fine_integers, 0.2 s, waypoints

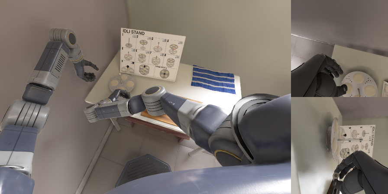R 512 -39 57, -3 -75 -66, 97 -17 15, 10, tips 14 32 124, 22 58 127, 4 54 125, -13 49 121, -28 52 110. L 648 90 205, 20 -61 -76, 14 -75 64, 26, tips 15 -26 125, 21 -68 125, 4 -67 125, -13 -68 121, -28 -70 109. Base. Camera 100 -21 710, 50 -17 -85, -32 -95 0
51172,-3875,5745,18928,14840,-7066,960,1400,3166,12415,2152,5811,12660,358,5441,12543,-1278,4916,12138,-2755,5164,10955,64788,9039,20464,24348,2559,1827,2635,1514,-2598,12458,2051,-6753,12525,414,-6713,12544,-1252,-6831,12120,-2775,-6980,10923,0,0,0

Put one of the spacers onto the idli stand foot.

51453,-3911,7695,19247,15038,-6712,0,1584,3920,12228,2113,5131,12430,364,5381,12494,-1240,4988,12127,-2748,5159,10956,64789,9033,20451,24356,2559,1833,2600,1515,-2607,12459,2049,-6759,12523,414,-6701,12541,-1246,-6778,12170,-2766,-6941,10932,2,5,-2
